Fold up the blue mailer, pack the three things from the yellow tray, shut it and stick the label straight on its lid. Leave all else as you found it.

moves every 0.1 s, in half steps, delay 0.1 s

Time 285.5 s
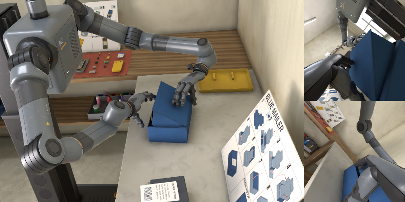C533 R474704538540585534523454586096t517487622i529606624m506607625r482606621e413652425 L517698542487586451567544560096t517513622i529391622m506393624r482393621e464653614

R484494495 L496510500503506490500
R469490490 L496508502502506494500
R459490487 L498506502502504494500i500498498
R459490489 L498504502502504494500
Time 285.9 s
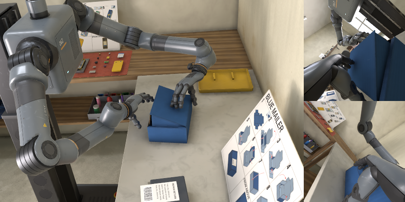C533 R470704537540585534523455586096t517487622i529606624m506607625r482606622e409652424 L516699542491588453572538558096t517513622i529390622m506393624r482393621e463653614

R473494494r500501499 Li500499499
Li500500499
Rr500501500
hold
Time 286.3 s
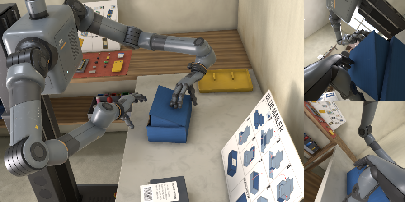C533 R464703536540585534523454586096t517487622i529606624m506607625r482607621e404650422 L516699542492588454574537557096t517513622i529390622m506393624r482393621e464653614

Li500501500
hold
Li500501500
Li500501500
